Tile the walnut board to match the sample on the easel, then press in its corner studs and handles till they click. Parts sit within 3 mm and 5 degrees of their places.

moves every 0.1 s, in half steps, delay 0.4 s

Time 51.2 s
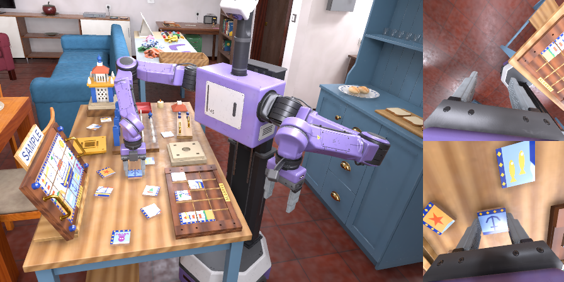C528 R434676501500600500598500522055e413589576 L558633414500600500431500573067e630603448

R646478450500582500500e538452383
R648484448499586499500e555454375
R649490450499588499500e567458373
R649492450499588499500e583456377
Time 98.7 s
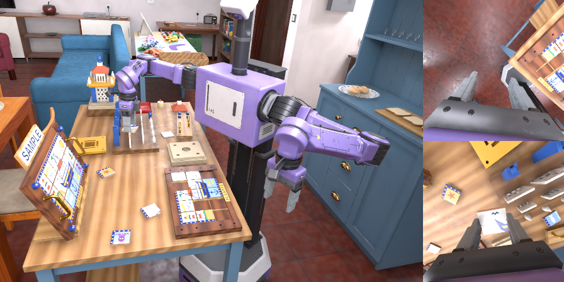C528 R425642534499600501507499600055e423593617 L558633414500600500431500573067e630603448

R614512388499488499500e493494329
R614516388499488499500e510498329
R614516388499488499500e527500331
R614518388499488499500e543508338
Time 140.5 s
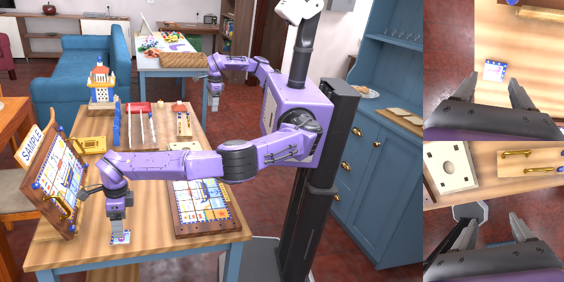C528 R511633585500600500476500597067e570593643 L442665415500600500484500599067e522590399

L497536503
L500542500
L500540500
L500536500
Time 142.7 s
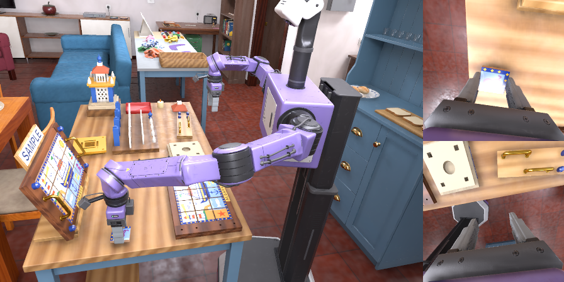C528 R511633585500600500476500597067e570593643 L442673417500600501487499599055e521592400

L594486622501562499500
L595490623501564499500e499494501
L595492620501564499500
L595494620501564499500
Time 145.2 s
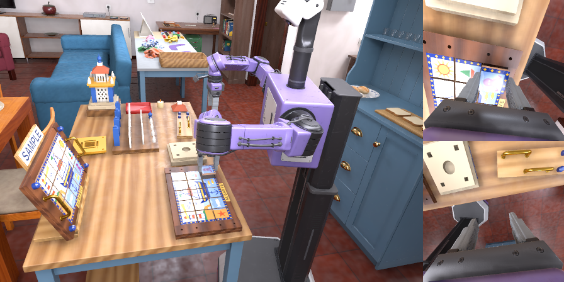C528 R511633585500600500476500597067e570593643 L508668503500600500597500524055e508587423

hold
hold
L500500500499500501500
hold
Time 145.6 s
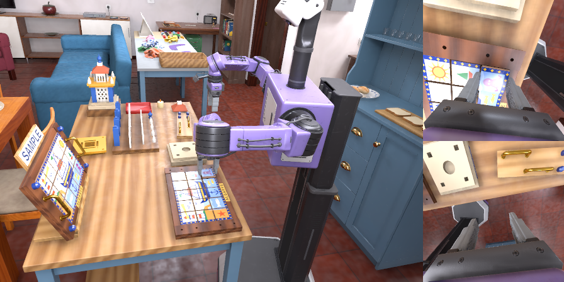C528 R511633585500600500476500597067e570593643 L508672503501600500597499523055e508589424

hold
L500500500500500500512
hold
hold
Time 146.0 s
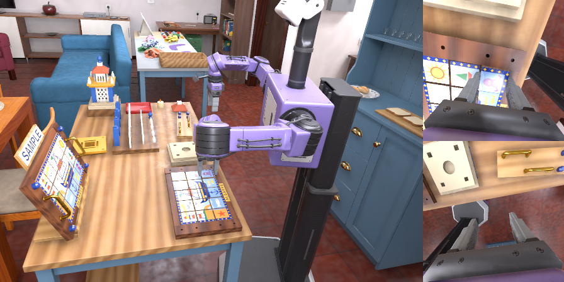C528 R511633585500600500476500597067e570593643 L508673503500600500597500523055e508589424

hold
hold
hold
R490506521500504500464 L500478500
R477514544500510500500 L500456497500498500500e506478491
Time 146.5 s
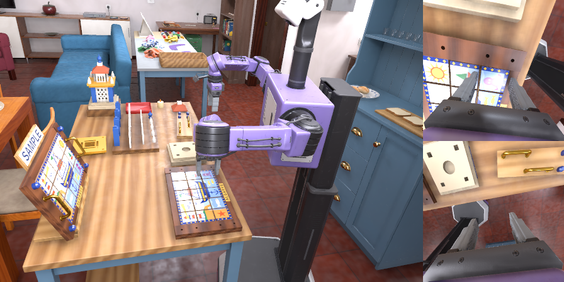C528 R511633585500600500476500597067e570593643 L508673503500600500597500523067e508589424

R462522574500516500500 L500428486500490500500e514460477
R453528594500520500500 L501414467500480500500e525452457
R445534611500522500500 L499406432500470500500
R441540621501524501500 L500406400500462500500
R437542625501524501500 L500414374500454500500
R435544627501524501500 L498426361499450499500e608476371
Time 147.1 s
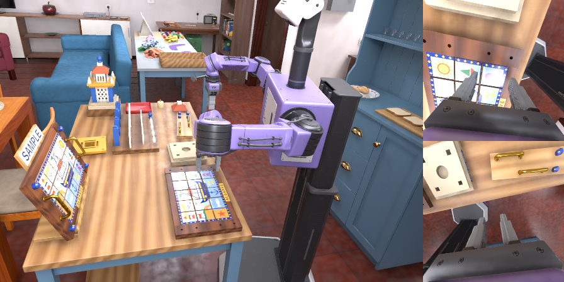C528 R507635591500600500481500598031e572594643 L508666502500600500597500524067e509586423

R434546628501524501500 L487438356499450499500e617500379
R434550628501526501500 L474446355499450499500e620518394
R435554627501526501500 L469454351499450499500e622530409
R438560621501524501500 L475460348499448499500e622542423
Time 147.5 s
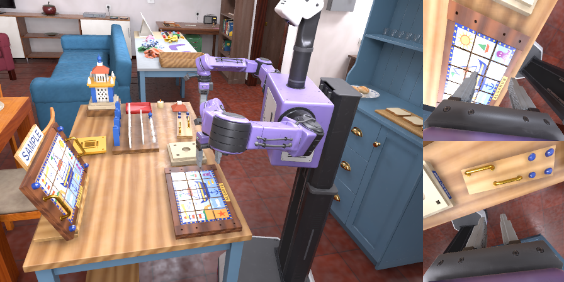C528 R497642612501600499495501600031e574595643 L508650487499600500590501544067e519576406

R444562610503522503500 L489466345499448499500e625556434
R452564595503522503500 L502470346499450499500e621572447
R464562571503518503500 L515476356499452499500
R477558547501516501500 L522482368499456499500
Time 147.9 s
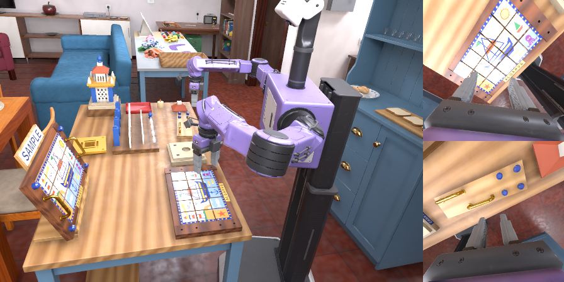C528 R487649631501600499508501600031e568595643 L505641466499600501575500566067e541578386

R486540523 L525490391497462497500
L526498416496470499500
L516502449496480499500
hold
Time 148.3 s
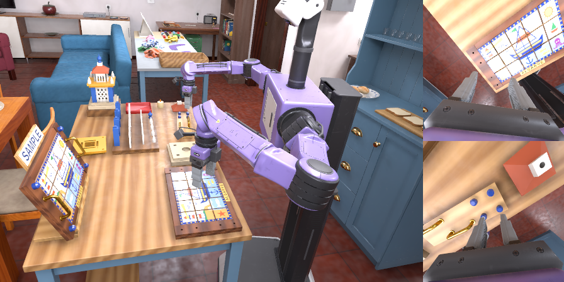C528 R477661651501600499523500597031e559596641 L504634436499600501548499588067e563590376

hold
hold
L500500500500500500500
hold
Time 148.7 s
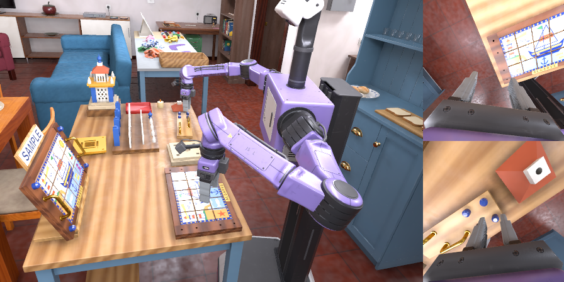C528 R475666654501600500527500596031e556597640 L508633421500600501531500595067e576599375

hold
R507504501
R511508503
R511516503
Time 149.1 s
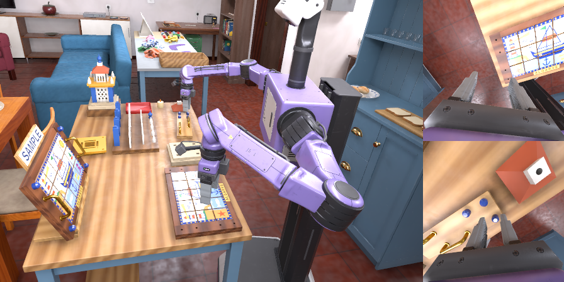C528 R475667654500600500527500596031e556597640 L508633419500600500529500596067e576600375

R507522501
R504528501
R500530500
R500522500
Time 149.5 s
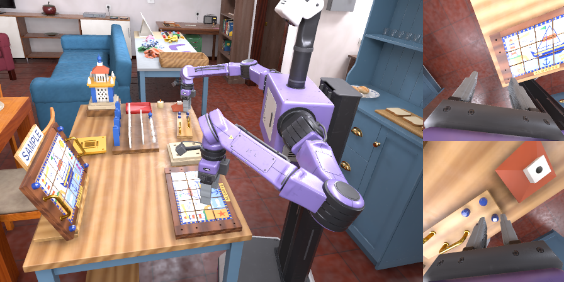C528 R476667654500600500527500596031e557597640 L508633419500600500529500596067e576600375

hold
R500502500
hold
hold
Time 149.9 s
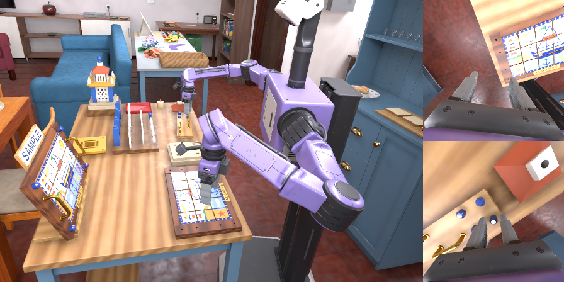C528 R477671655500600500527500596031e557598640 L508633419500600500529500596067e576600375

R500500500500500500469
hold
hold
hold
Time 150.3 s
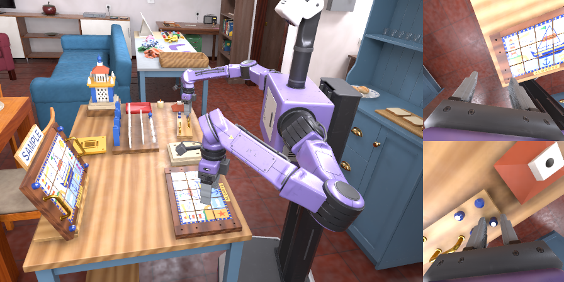C528 R477673655500600500527500596031e557598640 L508633419500600500529500596067e576600375

R500488500
R500470500
R503450486
R511440460
R520440422
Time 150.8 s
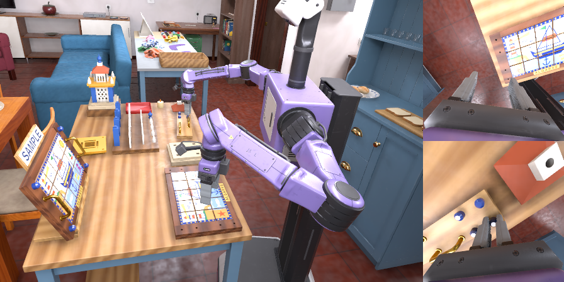C528 R477673655500600500527500596016e557598640 L508633419500600500529500596067e576600375

R528448385500500500500
R533458359
R537468347
R540476344
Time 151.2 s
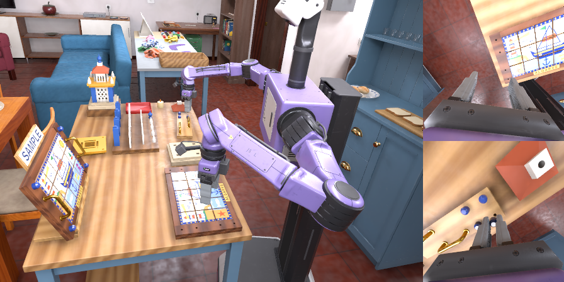C528 R477666652500600500527500596016e559596641 L508633419500600500529500596067e576600375

R540484341
R540488341
R540490341e469502495
R540492341e455502492
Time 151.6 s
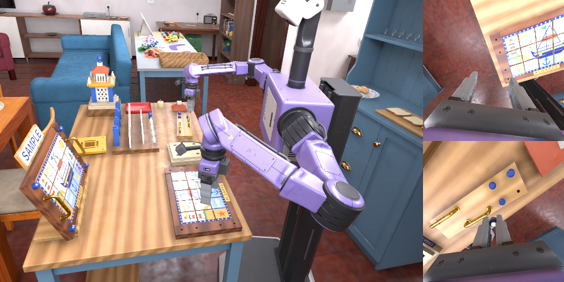C528 R483658630499600501527499596016e566595642 L508633419500600500529500596067e576600375

R540496341e440500487
R540498341e423496479 L500500500
R540500341e410496469
R540502341
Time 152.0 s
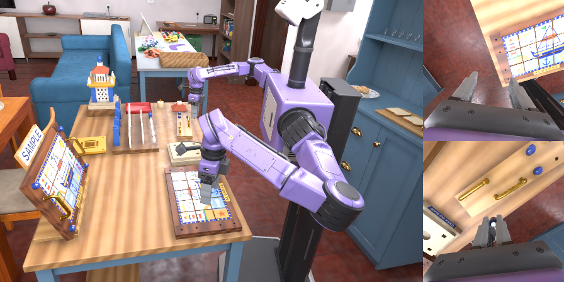C528 R490655603500600501527499596016e564595642 L508633419500600500529500596067e576600375

R541504340
R541506340
R540510341e378492407
R540514341e382496394
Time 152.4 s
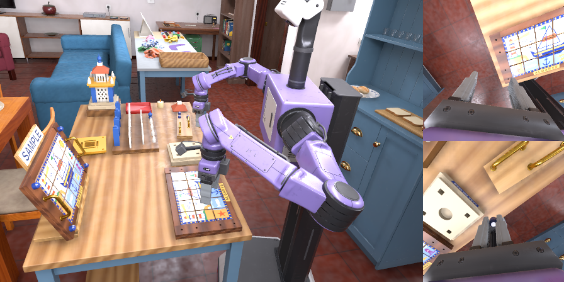C528 R497654575500600501527499596016e552594638 L508633419500600500529500596067e576600375

R540518341e389500379
R536526354e406506376
R531536376e428514385
R523542413e455522420
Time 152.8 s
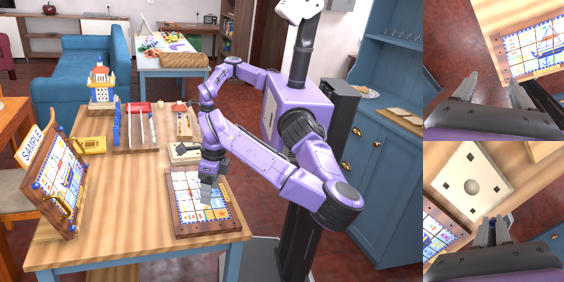C528 R503655551500600501527499596016e531592626 L508633419500600500529500596067e576600375

R512540453e475522454
R505530483e493524482
R503516497e498514493
R500506500
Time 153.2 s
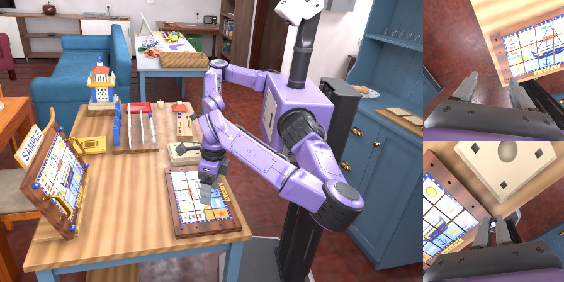C528 R510660522500600501527499596016e514593605 L508633419500600500529500596067e576600375

R500502500
hold
hold
R500512500
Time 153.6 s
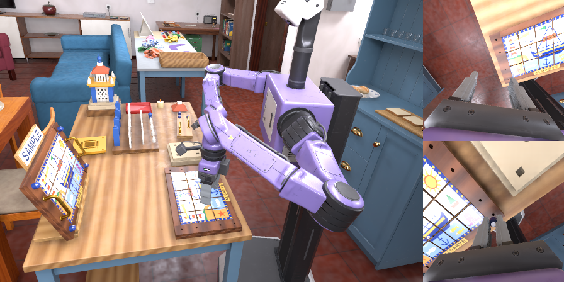C528 R512665517500600500527500596016e511596599 L508633419500600500529500596067e576600375

R500524500
R500530500
R499528501
R500524500
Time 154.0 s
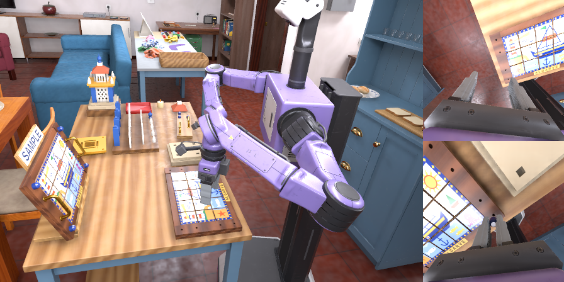C528 R512665517500600500527500596016e511596599 L508633419500600500529500596067e576600375

R500520500
R500512500
hold
hold
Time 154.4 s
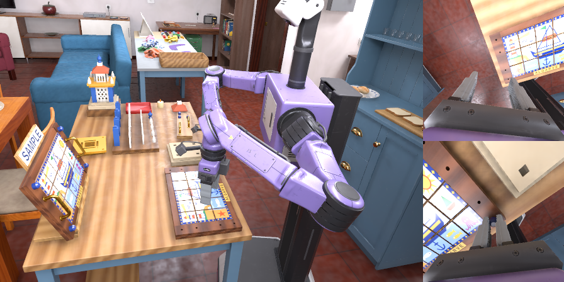C528 R512670517500600500527500596016e511599599 L508633419500600500529500596067e576600375

hold
R500512500
R500518500
R500524500
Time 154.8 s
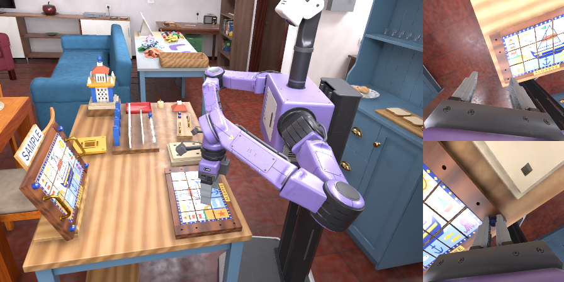C528 R512672517500600500527500596016e511600599 L508633419500600500529500596067e576600375

R500528500
Re503526500
hold
hold
hold
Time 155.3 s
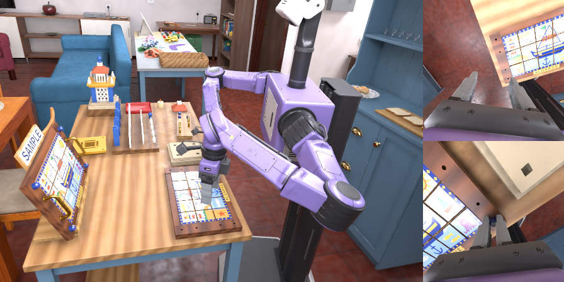C528 R512672517499600500527500596016e511600598 L509633419500600500529500596067e576600375

hold
R500510500
R500498500
R500496500
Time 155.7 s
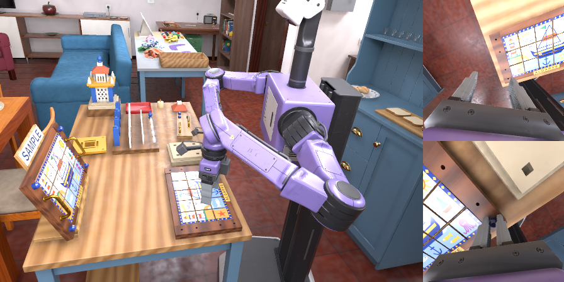C528 R512673517499600500527500596016e511601599 L509633419500600500529500596067e576600375

hold
hold
hold
hold
hold
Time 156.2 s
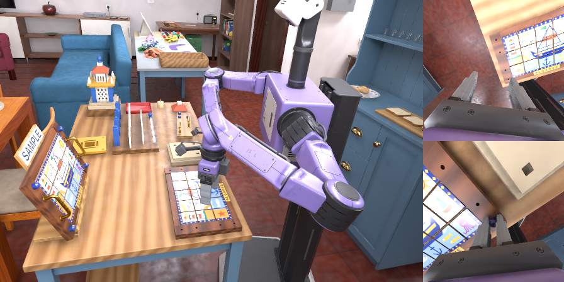C528 R512673517500600500527500596016e511601599 L508633419500600500529500596067e576600375

hold
R500496500500500500510
R500496500500500500503
hold
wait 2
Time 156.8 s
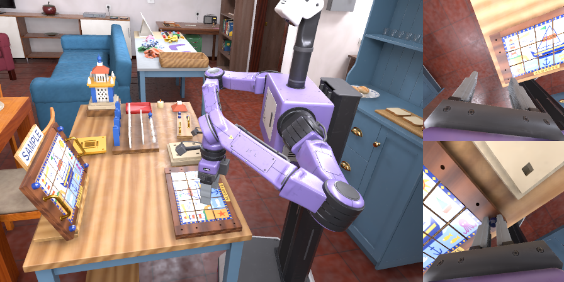C528 R512673517500600500527500596016e511601599 L508633419500600500529500596067e576600375

R500496500
R500494500
R500494500
hold
R500498500
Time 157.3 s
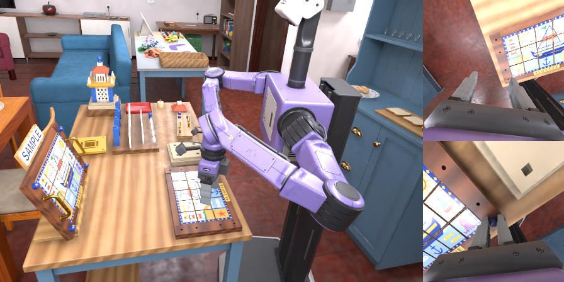C528 R512672517500600500527500596019e511600599 L508633419500600500529500596067e576600375

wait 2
R500484500500500500512
R500468506
R489460534
R477466570e535484570
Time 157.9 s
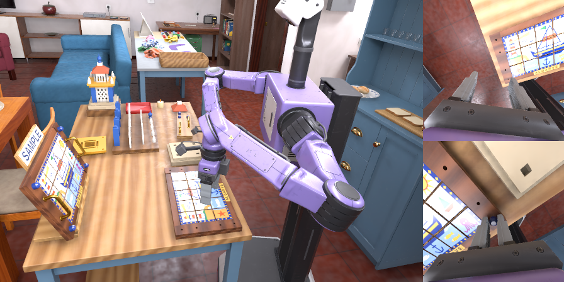C528 R512671517500600500527500596019e511600599 L508633419500600500529500596067e576600375

R462474608e560492602
R454482634e581500618
R451486648e595500615
R451490651e603502606
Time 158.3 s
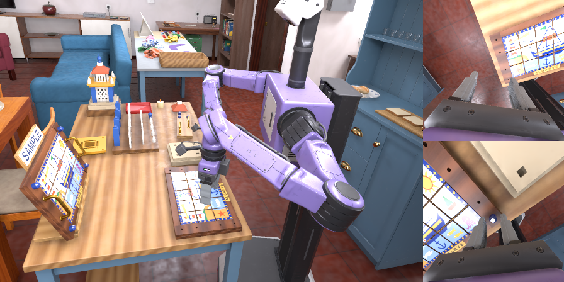C528 R511667518500600500527500596031e512597600 L508633419500600500529500596067e576600375

R450492652e605500590
R450496652e603500575
R449496654e596500559
R449498654e587504545
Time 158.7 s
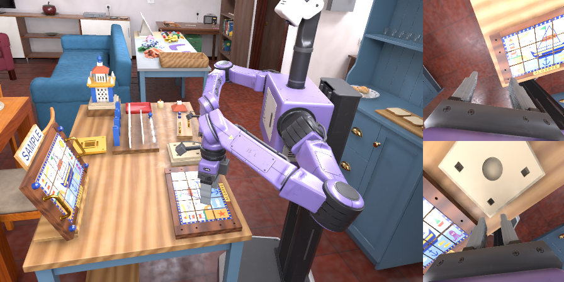C528 R504663539500600499527501596031e524596620 L508633419500600500529500596067e576600375

R449498654
R447498652
R447498652
R447500652
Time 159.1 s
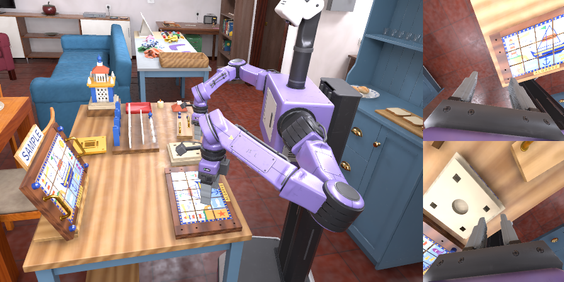C528 R495662565500600499527501596031e542596634 L508633419500600500529500596067e576600375

R449502654
R450502652
R450502652
R447502652
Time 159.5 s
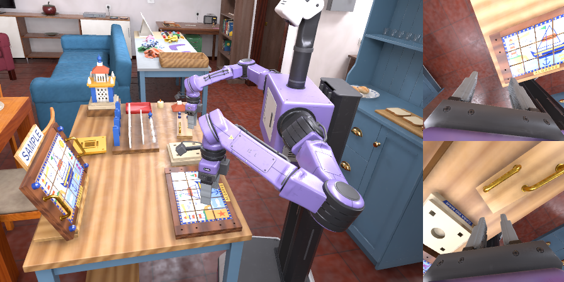C528 R485661592500600499527500596031e554596639 L508633419500600500529500596067e576600375

R447504652e470508488
R448506648e456514482
R454510634e452512481
R462514608
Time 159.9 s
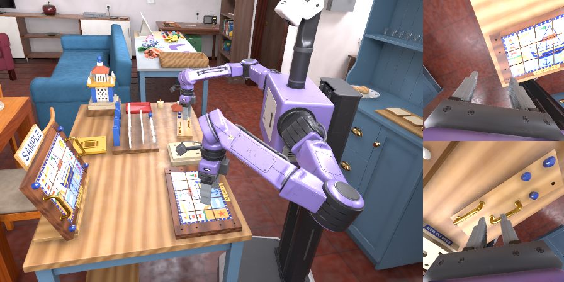C528 R477662619501600499527500596031e557596640 L508633419500600500529500596067e576600375

R476522568
R488526530
R496520507
hold
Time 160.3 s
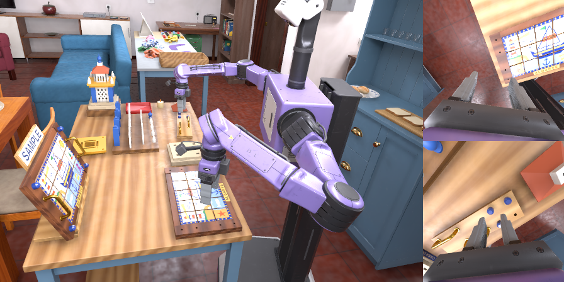C528 R469662642501600499527501596031e550597638 L508633419500600500529500596067e576600375

R499504499
hold
hold
hold
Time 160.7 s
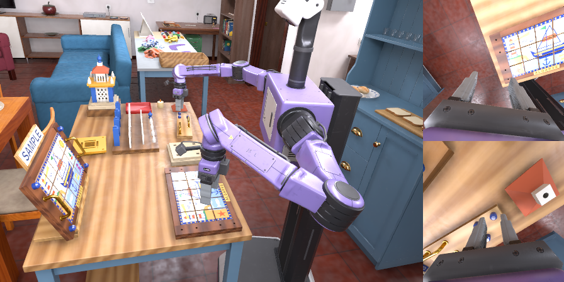C528 R465666653500600500527500596031e545598636 L508633419500600500529500596067e576600375

hold
R500510500
R501522499
R503532500
R500532500
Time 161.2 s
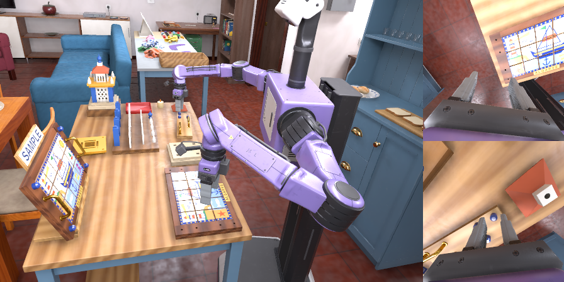C528 R464667653500600500527500596031e545599636 L508633419500600500529500596067e576600375

R501522501
R500512500
hold
hold
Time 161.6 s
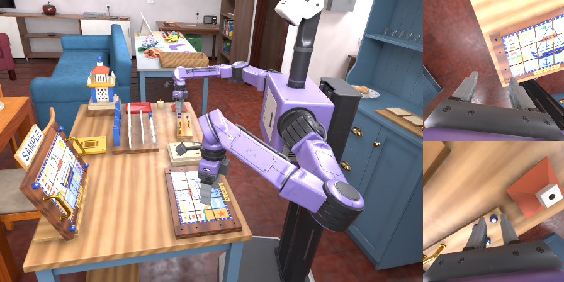C528 R465670653500600500527500596031e545599635 L508633419500600500529500596067e576600375

hold
R500500500500500500469
hold
hold
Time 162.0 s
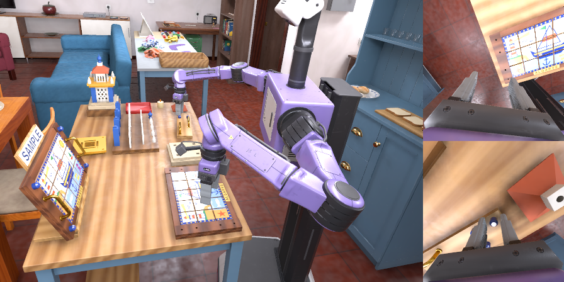C528 R465673653500600500527500596031e545600635 L508633419500600500529500596067e576600375

hold
R500488500
R500470500
R500454483
R502446452
